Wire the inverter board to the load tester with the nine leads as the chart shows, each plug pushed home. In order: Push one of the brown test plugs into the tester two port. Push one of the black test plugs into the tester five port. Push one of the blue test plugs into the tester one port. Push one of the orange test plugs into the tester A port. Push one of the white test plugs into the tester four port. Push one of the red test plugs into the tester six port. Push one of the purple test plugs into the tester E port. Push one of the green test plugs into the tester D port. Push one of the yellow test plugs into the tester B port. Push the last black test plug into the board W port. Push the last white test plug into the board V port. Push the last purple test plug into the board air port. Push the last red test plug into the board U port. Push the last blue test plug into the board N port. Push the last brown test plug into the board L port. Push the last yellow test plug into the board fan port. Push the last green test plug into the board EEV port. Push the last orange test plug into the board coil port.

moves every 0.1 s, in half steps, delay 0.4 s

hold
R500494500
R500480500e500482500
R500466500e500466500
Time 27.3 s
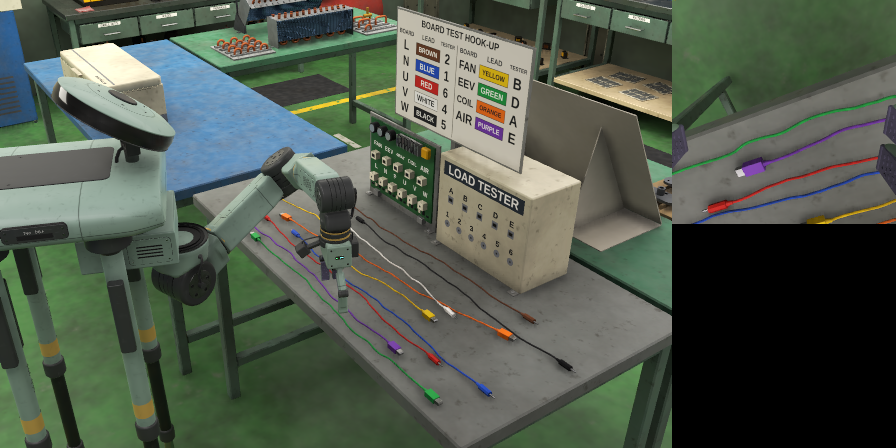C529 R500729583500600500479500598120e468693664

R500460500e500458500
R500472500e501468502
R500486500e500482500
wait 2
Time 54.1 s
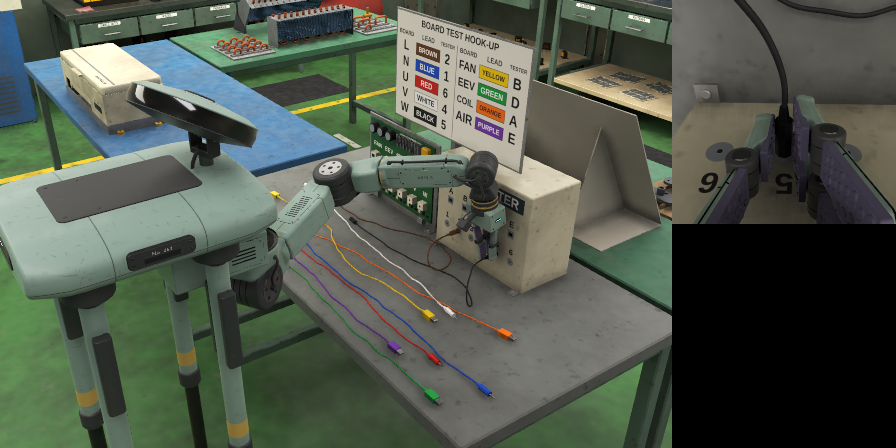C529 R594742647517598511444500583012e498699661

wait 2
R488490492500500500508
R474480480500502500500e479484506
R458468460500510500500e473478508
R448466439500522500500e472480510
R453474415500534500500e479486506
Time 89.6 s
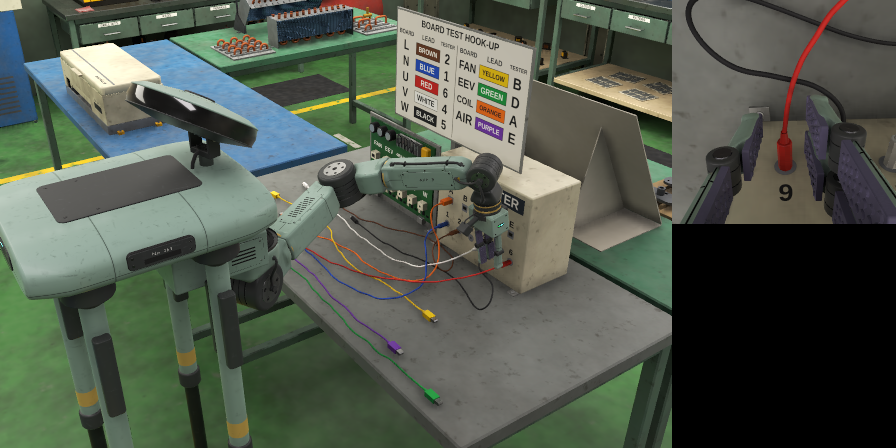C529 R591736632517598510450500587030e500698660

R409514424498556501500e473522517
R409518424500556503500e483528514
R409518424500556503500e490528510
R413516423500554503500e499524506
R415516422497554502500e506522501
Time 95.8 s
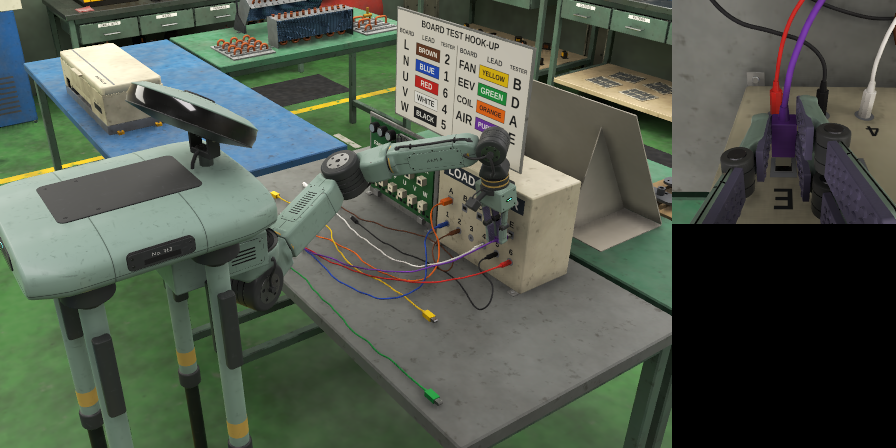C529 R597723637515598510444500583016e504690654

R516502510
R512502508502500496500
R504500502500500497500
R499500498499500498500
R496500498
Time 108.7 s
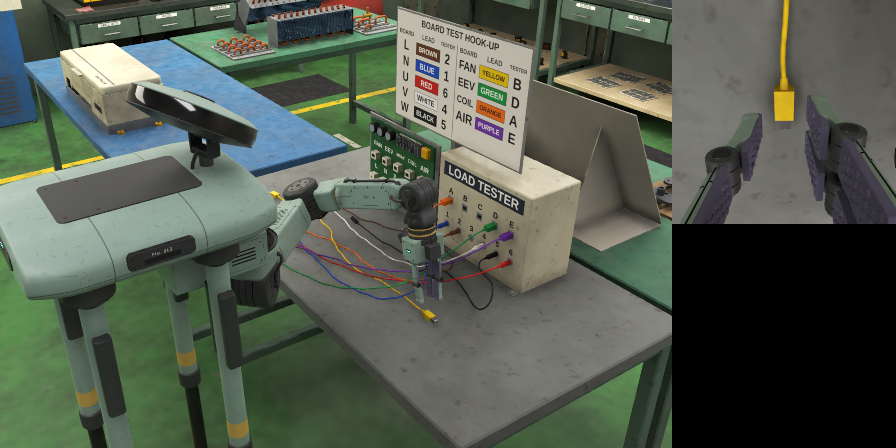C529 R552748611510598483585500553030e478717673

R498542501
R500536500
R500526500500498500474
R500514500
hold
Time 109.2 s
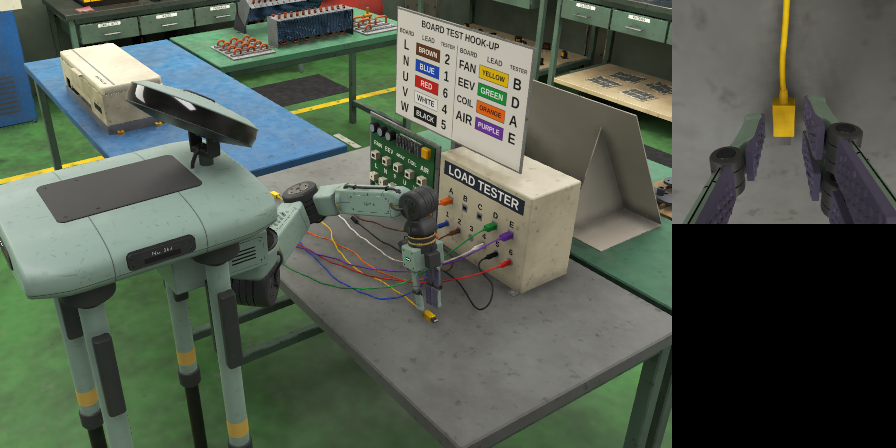C529 R552755611510598483585500553026e478720674

hold
hold
hold
R500484500
R500462503501498502500
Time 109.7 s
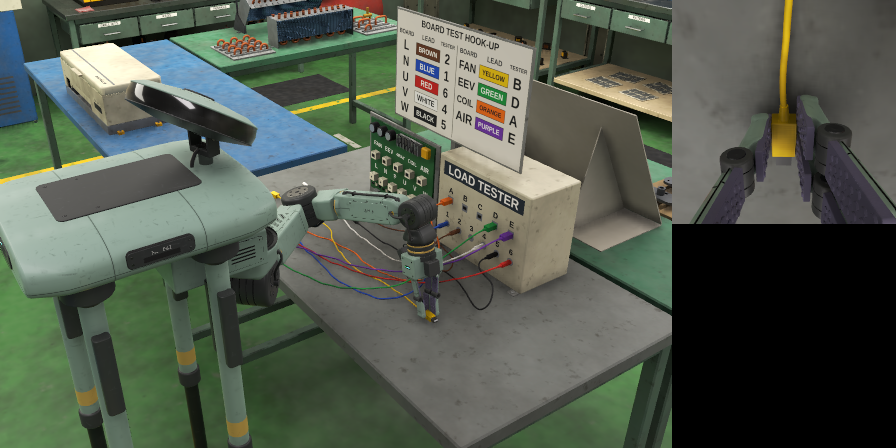C529 R552759611511598484584500554017e477723674

R500436516500488500500
R499420531500472500500e486450501
R502416557500456500500e471442502
R507422582501446502500e464446503
R511434597500440500500e461456503
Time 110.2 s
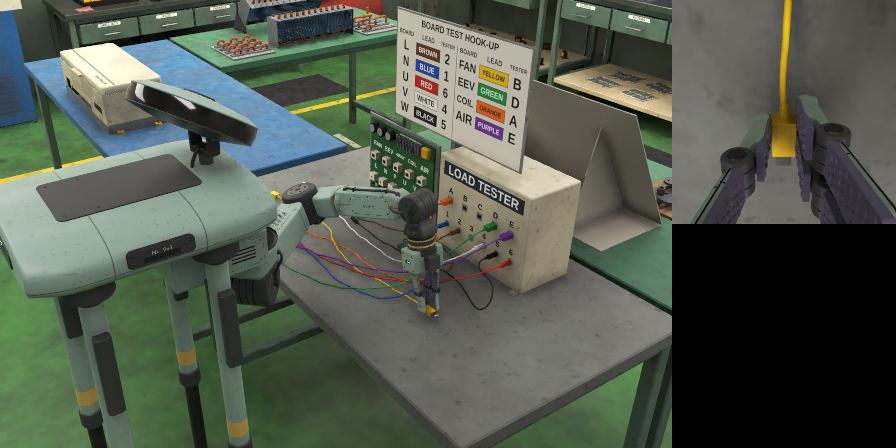C529 R552754612510598484583500555016e477721674

R513444602500438500500e460456501
R513448602500440500500
R514446604502440499500
R518448603502438499500
R523452602503438500500
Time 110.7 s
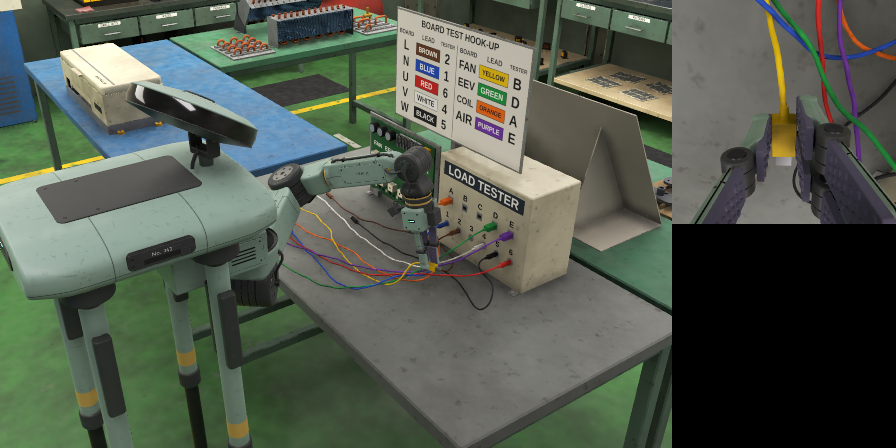C529 R553734631516598490551501586016e470708674

R535468595503438500500e514460486
R549484584503438500500e529468485
R557504562502440499500e542476485
R557516542502442499500e544484485
R546520522502450499500e540490486
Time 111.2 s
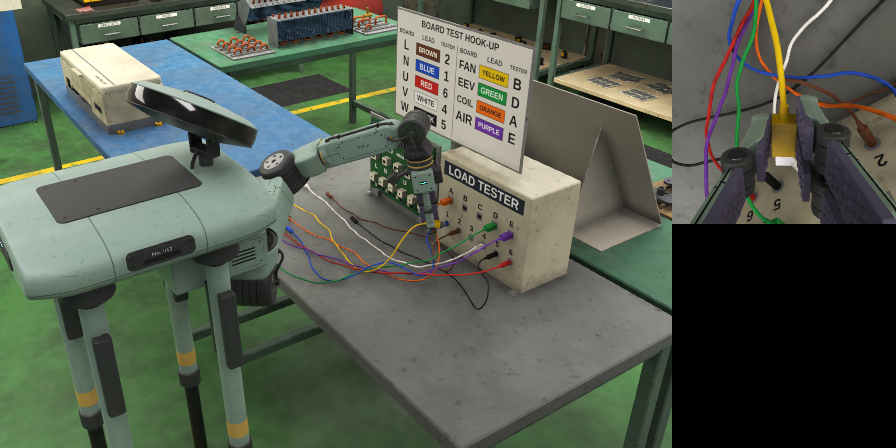C529 R558721658519598500498501600016e465698673

R533516509502462499500
R518508503502480499500
hold
hold
R500502500500500500500
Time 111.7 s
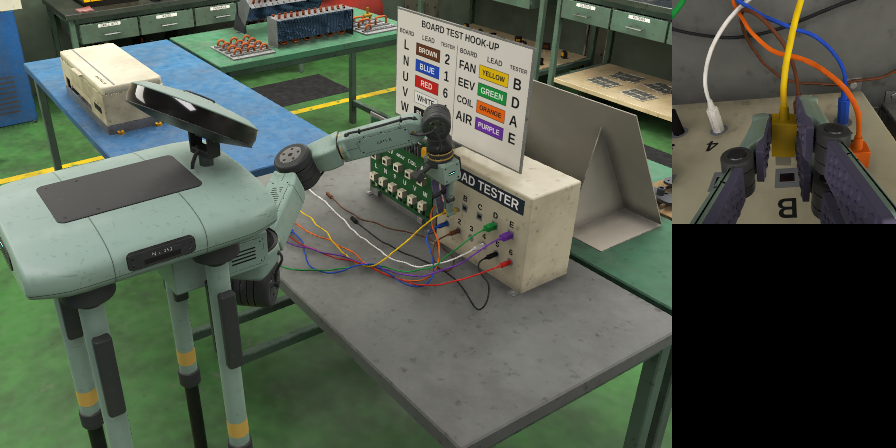C529 R570722670516598508453501588016e475692669

R503502500
R508502504500498500500
R512502508
R513502510
R512500508
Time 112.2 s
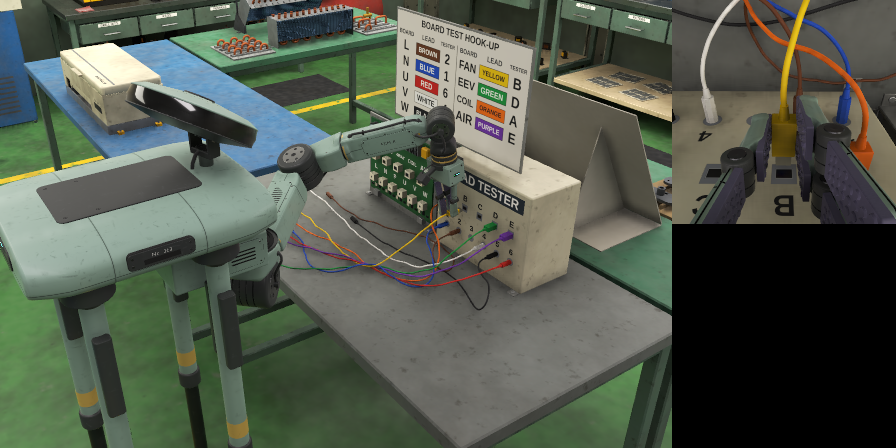C529 R572723671516598510445500584016e477692669

R513498507
R515500509502500499500
R519502511503500498500
R520502512503500495500
R519500511
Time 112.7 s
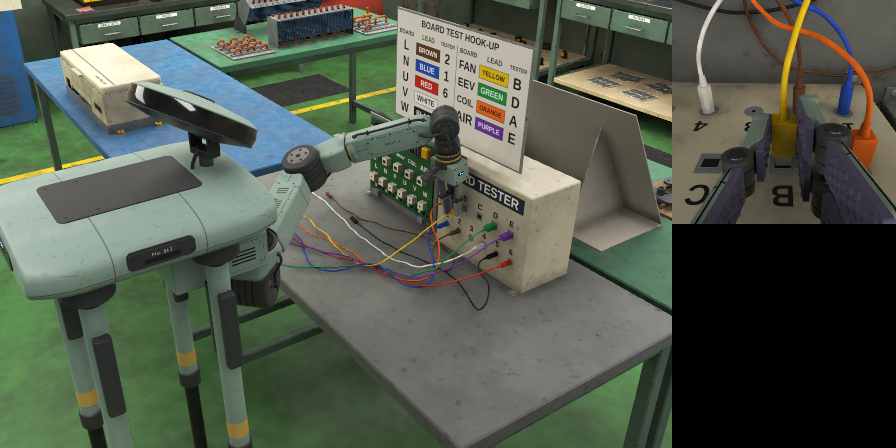C529 R575723673516598510444500583016e479693668

R511500507
R504500502502500499500
R499500498
R499502498500500500500
hold
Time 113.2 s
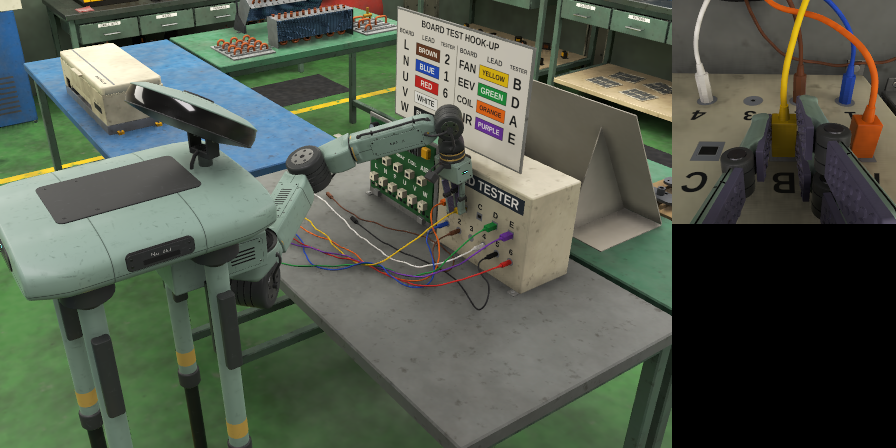C529 R577723674516598511444500583016e482693667

R499500498
hold
R499500498500500500510
R500500500
hold
hold
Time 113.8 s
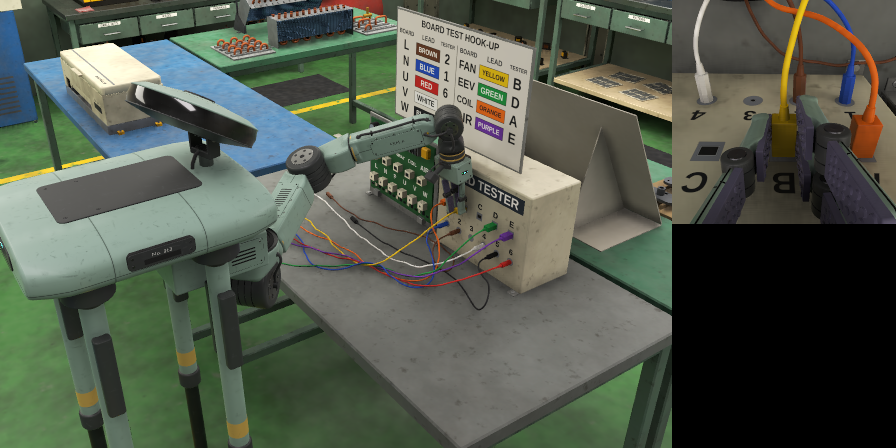C529 R577723674516598511444500583016e482693667

hold
R489492493500500500504
R476482486e478484502
R451470478e457478507
R430464474e439478510
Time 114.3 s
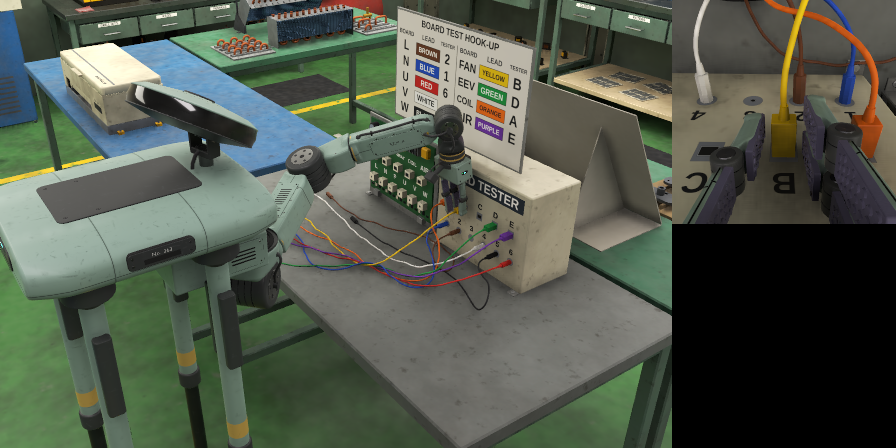C529 R577723674516598511444500583026e482693667

R406468478498500501500
R388476485
R385488494e397504516
R392494499e401508510
R413498503498502501500e423510506
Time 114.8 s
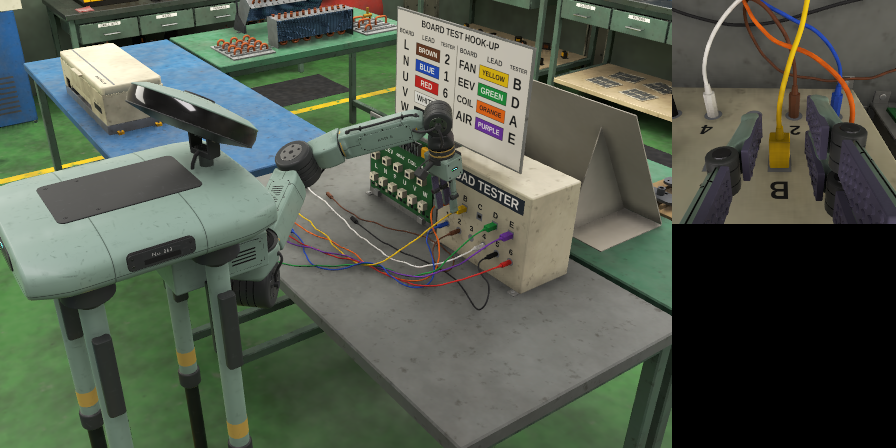C529 R568718670517598512444500583030e474689668

R428500503e437510502
R450502502
R464502500
R483500501
hold
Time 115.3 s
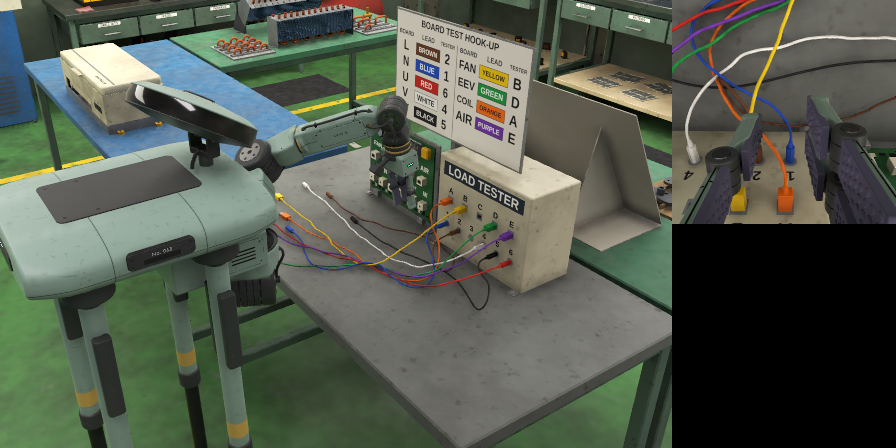C529 R543714668517598512444500583030e449690671

hold
hold
B500502500
B500507500
B500515500
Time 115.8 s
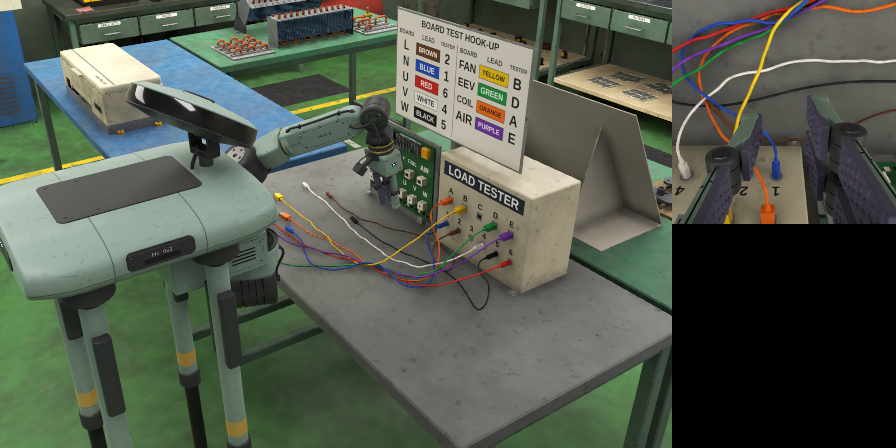C529 R533714668517598511445500583030e441692671

B500522500
B500529500
B500534500
B500537500
B500540500
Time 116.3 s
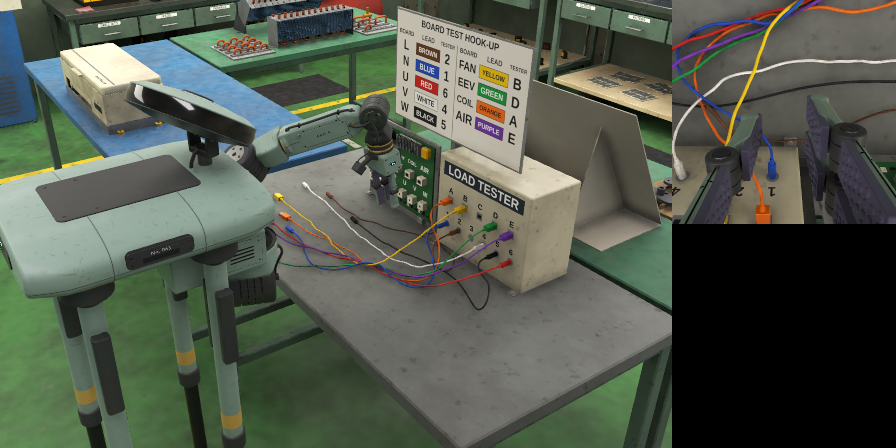C529 R532715669516598511445500583030e440692674

B500540500
B500539500
B501537500
B501533500
B500528500
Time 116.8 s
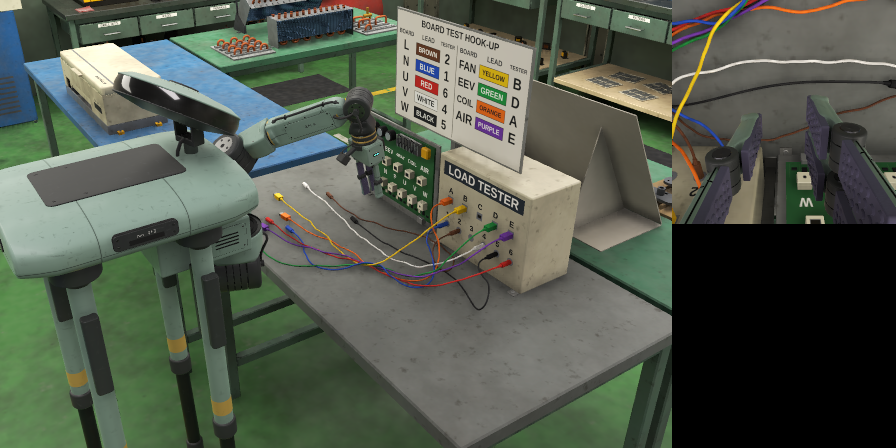C529 R522715685516598511445500583030e430692688

B500520500
B500513500
B500506500
hold
hold
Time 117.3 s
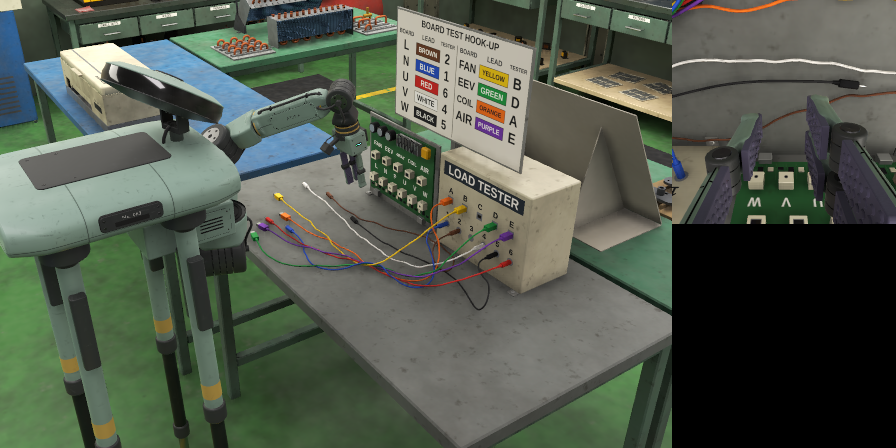C529 R512715701516598510445500583030e420692704

hold
hold
hold
R498506504
R498512510500498500500
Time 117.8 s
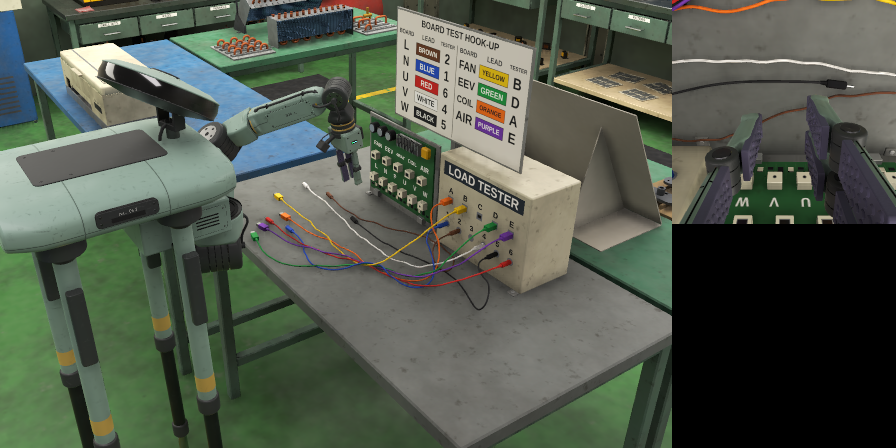C529 R510714704516598511445500583030e418692707

R497520515500488500500
R498526520500474500500
R499534524500460500500
R500542528500450500500e494500499
R499548534500446500500e494498499
R497552538500446500500e497502500
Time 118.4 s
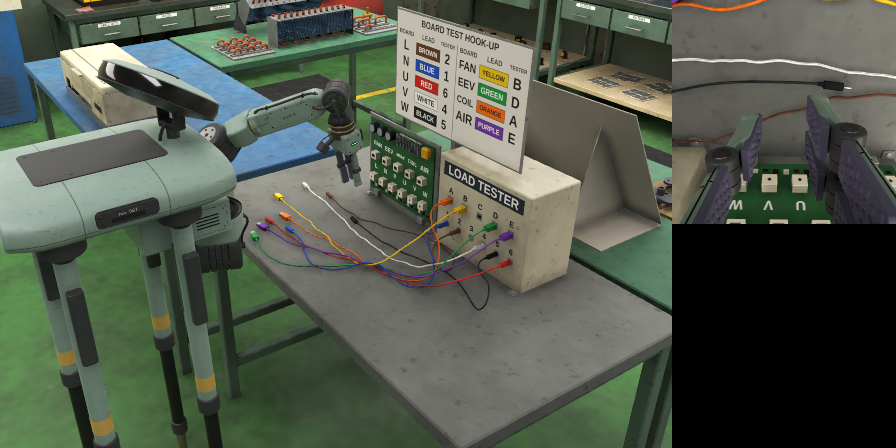C529 R509717705516598511442500581030e417693707

R497554541500444500500e501506502
R498552540500444500500e505508503
R503550536500444500500e511506504
R505546532500446500500e515504503
R506542526502446499500
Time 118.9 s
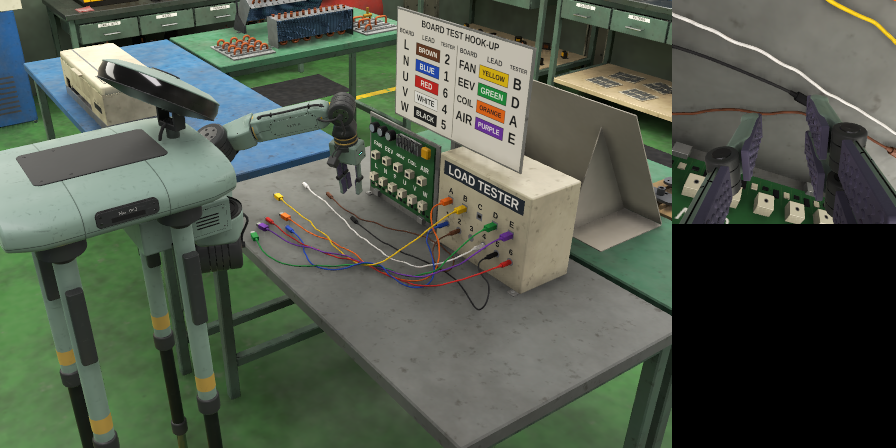C529 R509728714509598517413500549030e417694707

R506536521502446499500
R508532517500444500500
R510528512500446500500e530500502
R509520505500456500500e523496500
R507514502500466500500
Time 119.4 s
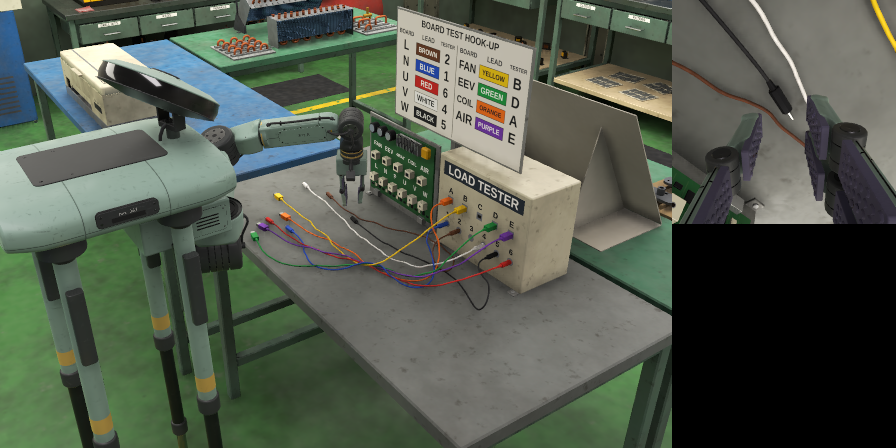C529 R509741723500598519400500501030e420695708

R504506502500480500500
hold
R500500500
hold
R500504500500500500492
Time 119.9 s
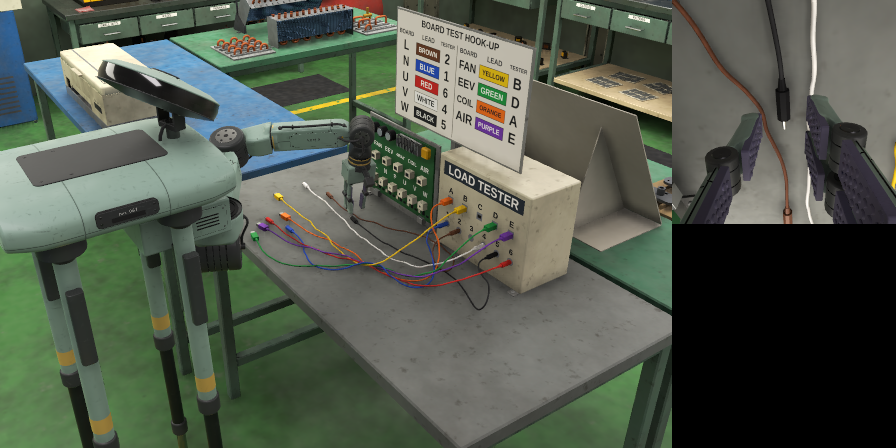C529 R511748725492598517409500458030e427696709

R500516500
R498530501500502500500
R498542501
R498544501
R501536502
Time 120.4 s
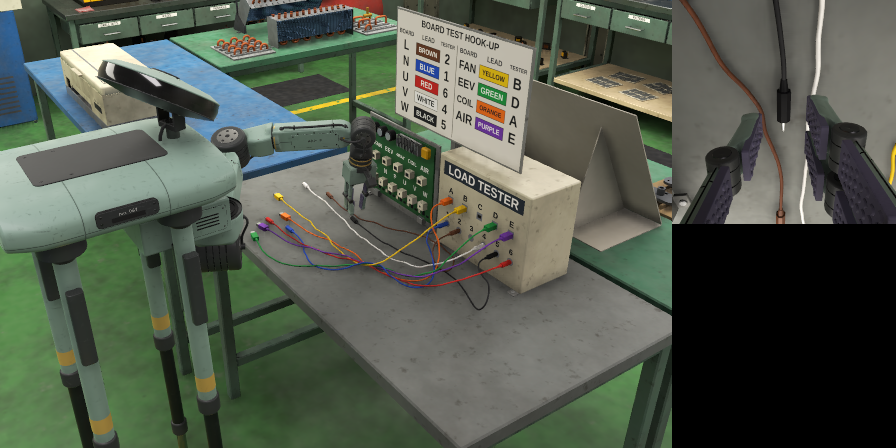C529 R511749726491598517410500456028e427696709

R500526500502500499478
R500514500e497500500
hold
hold
hold
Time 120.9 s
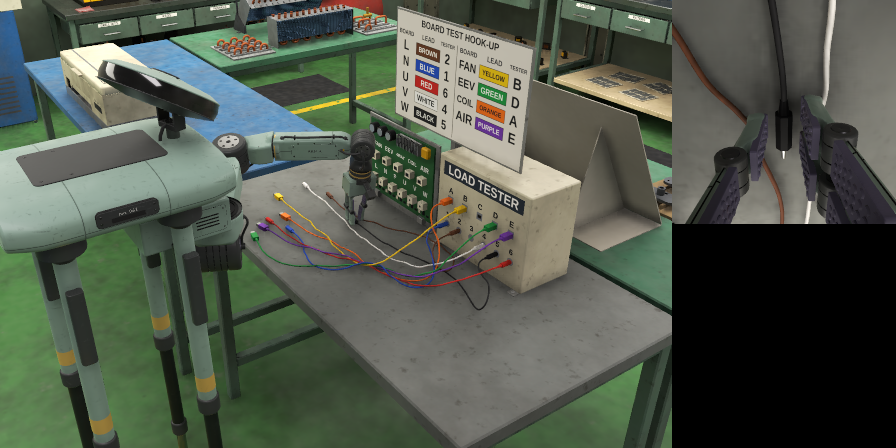C529 R511758726492598517410500456022e426701710

hold
R503490500
R502476499500502500500
R502458496500512500500
R504444489500526500500
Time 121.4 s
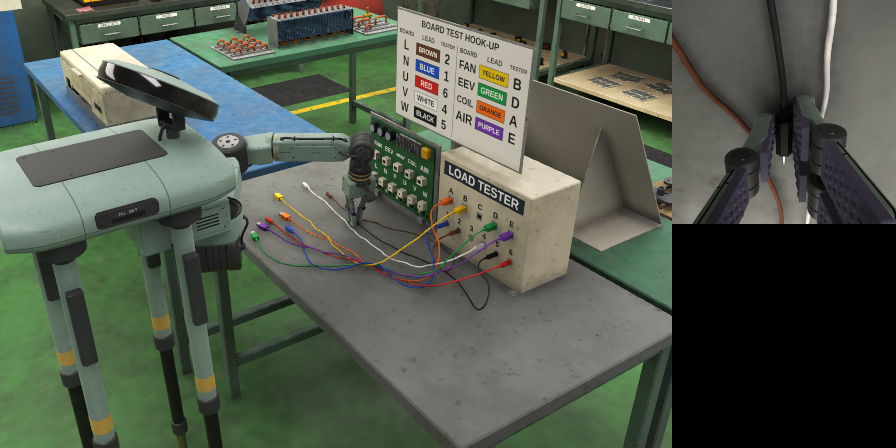C529 R511759726492598517410500456012e426701710

R517438473500540500500e504470492
R532440457500550500500
R547450444500556500500
R555462438500556500500
R558474438498554501500e545492495
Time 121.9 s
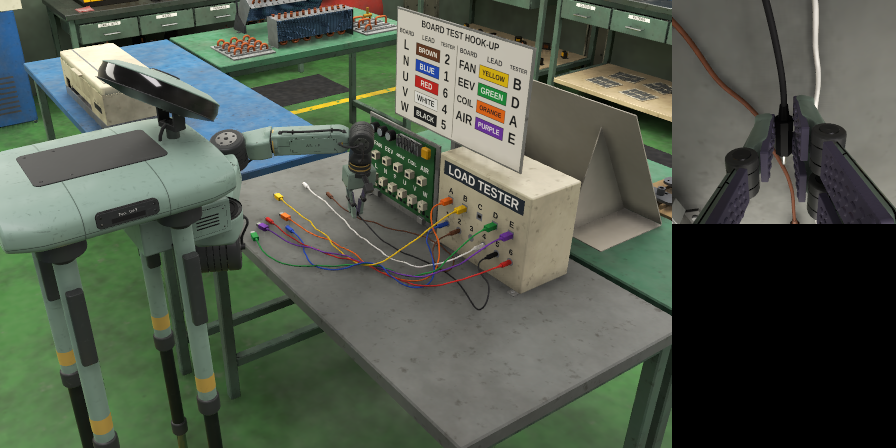C529 R512750724494598518405500468012e426698709

R562480440500554500500e549494494
R567486449500556500500e552500494
R568494463500556500500
R566506486500556500500
R558514505499554498500
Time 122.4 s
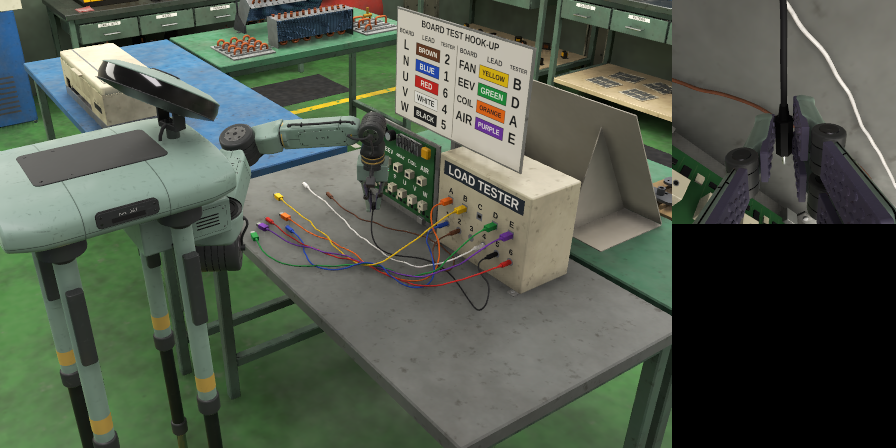C529 R524740711502598519401500512012e434694708

R543518519499554498500
R533516525502554499500e511522504
R522514524502546499500e502516503
R514510517502534499500e500512503
R507506509500520500500
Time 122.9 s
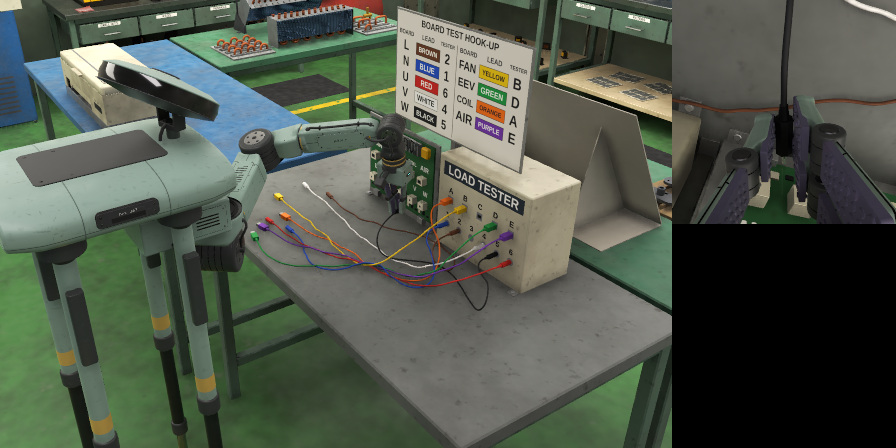C529 R542739705511598514422500563012e447697707

hold
R500500500500500500500
hold
hold
R507500505
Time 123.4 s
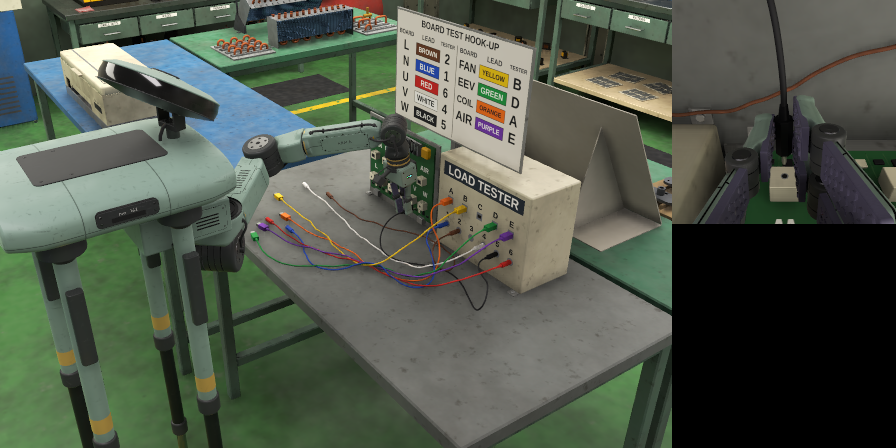C529 R546742709516598510446500584012e449702708

R513500510
R514500512
R512500508
R513498507500502497500
R515498509
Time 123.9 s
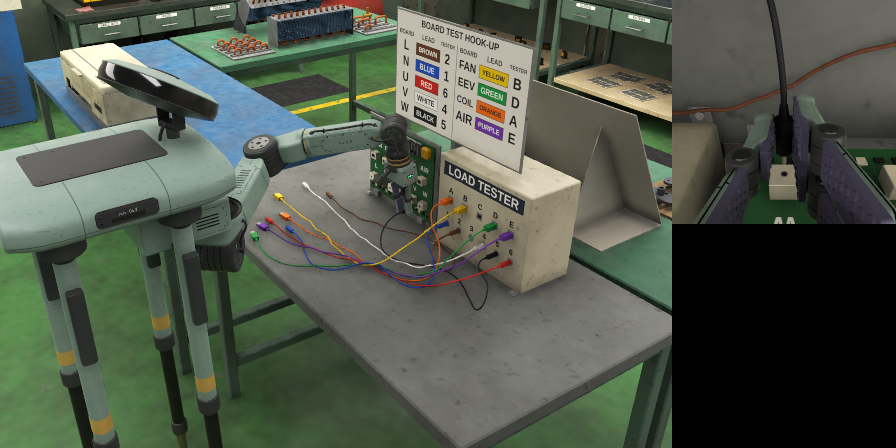C529 R547742709516598510445500584012e449702708

R519500511502500496500
R520500512
R516500510503500495500
R512500508503500495500
R503500500502500499500
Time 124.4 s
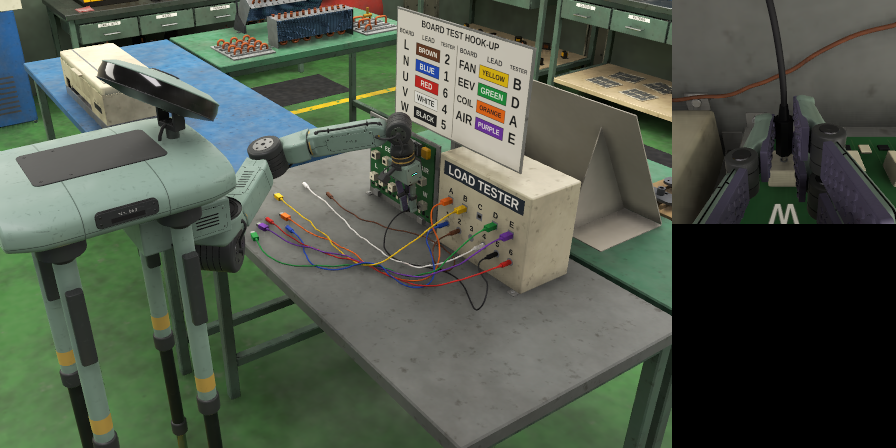C529 R550742712516598510446501584012e452702707

R499500498500500500500
R498500497
R496500498500500500500
hold
hold
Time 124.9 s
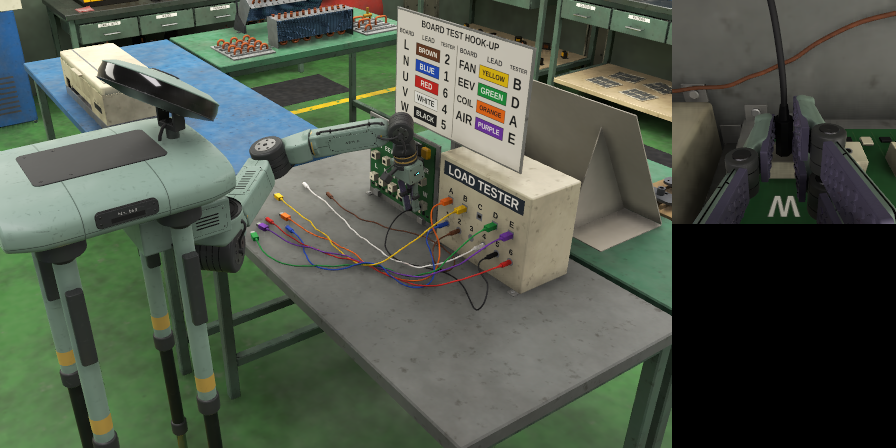C529 R552742713517598511445500584012e454703707

R499500498498500501510
hold
hold
hold
hold
hold
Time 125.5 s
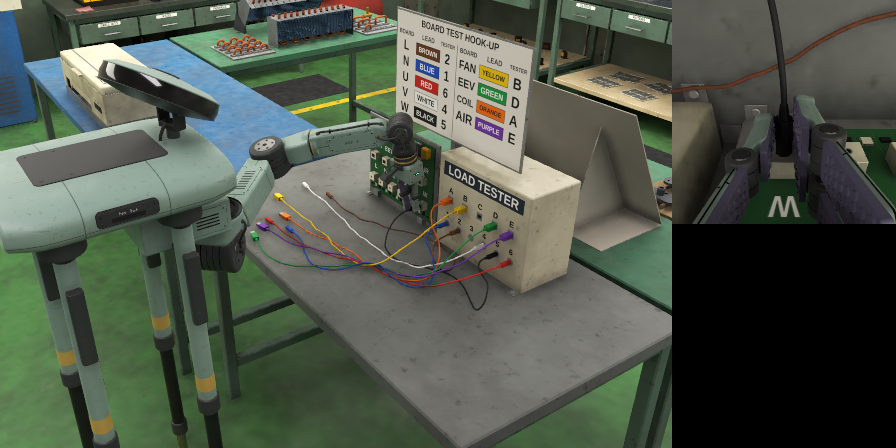C529 R552742713517598511445500584014e453703707

hold
R487488493500500500508
R470476485500498500500e474480503
R441466491500490500500e449474507
R418464504500480500500e431476509
R408476535500468500500e421486510
R406492565498460501500e419494508
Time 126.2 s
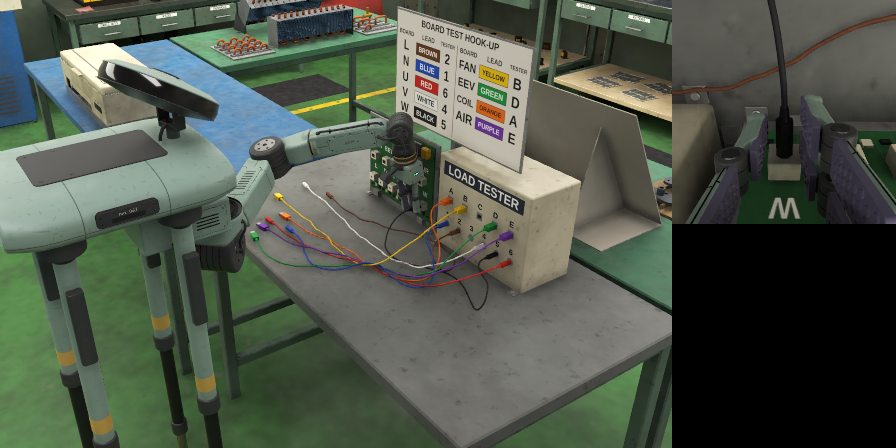C529 R551742713517598510445501584022e453702707

R409504585498454501500e423500506
R412510591498454501500e431504504
R416512593498454501500e439504500
R418512593498456501500e445502498
R417512595501456502500e452504497
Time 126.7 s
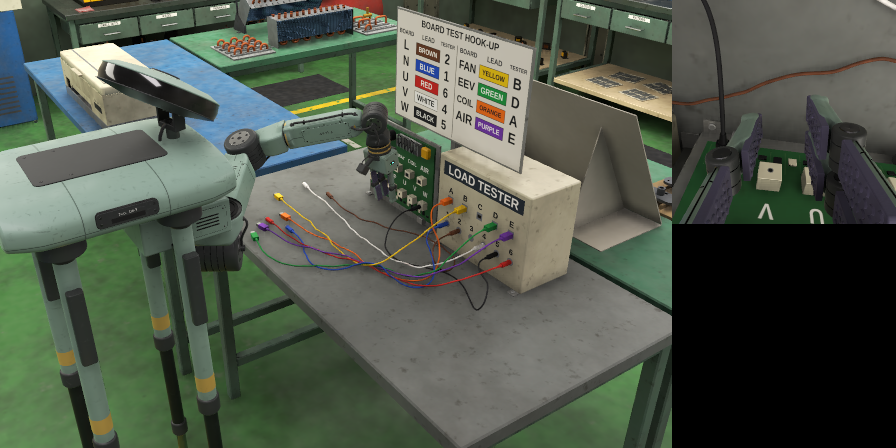C529 R531735717515598514429500570030e435698709

R417510595501456502500e459504497
R417510597500454500500e463504496
R418510599500454500500e472502497
R419512598501454502500e480502498
R420512595501456502500e490504500
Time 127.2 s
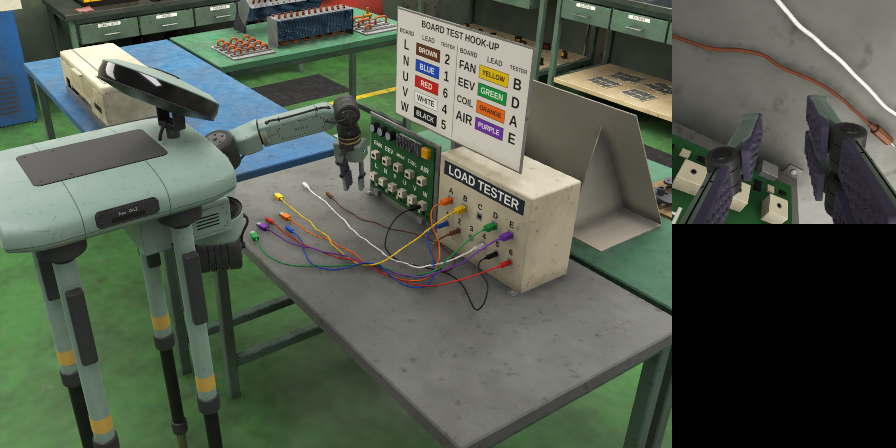C529 R509737741508598518407501536030e419699709

R423512592500456500500e498502501
R429514590500456500500
R443518576503456500500
R456526561503456500500
R479528537501464502500
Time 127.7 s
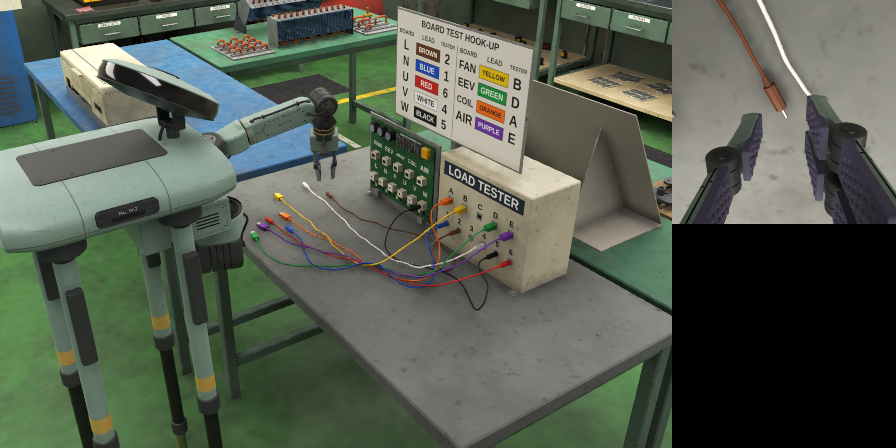C529 R486740766500598519400500496030e412700708

R492528519501472502500
R502518506
hold
R502500499500500500500
hold
